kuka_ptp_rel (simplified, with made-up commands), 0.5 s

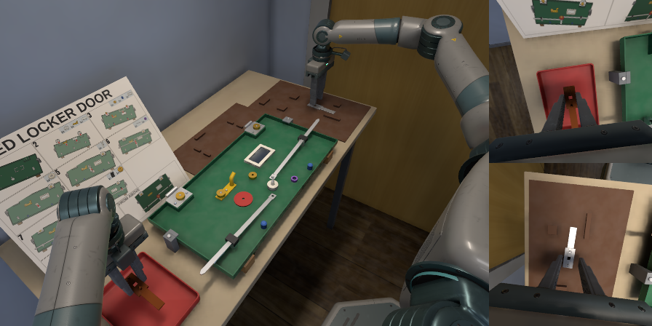R joints 112 52 -119 75 -74 83 16, 672 -485 11, 0 0 -100, -3 100 0, 40. L joints 112 62 -108 99 101 -90 41, 582 429 34, 0 -1 -100, 9 -100 0, 27. Torso joints 548. Camera 166 491 686, 50 -53 -69, -76 -65 -5

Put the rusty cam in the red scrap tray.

L: PTP_REL {A1 -0.55, A2 0.09, A3 -0.36, A4 0.15, A5 -0.40, A6 0.81, A7 0.01}
L: GRIP(0.0)
